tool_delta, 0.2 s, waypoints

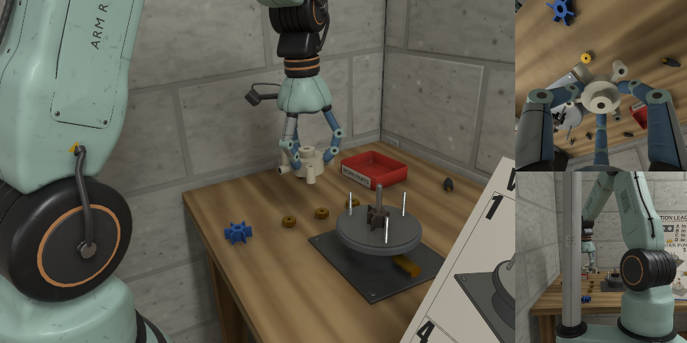R 65 290 676, 1 100 -1, 63 0 78, 53, tips 0 -35 146, 30 17 146, -30 18 146. Base. Camera 421, -4 42 91, 100 9 0

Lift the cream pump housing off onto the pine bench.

R549512529499502500486t500515495i480488492m519488493 B500500500
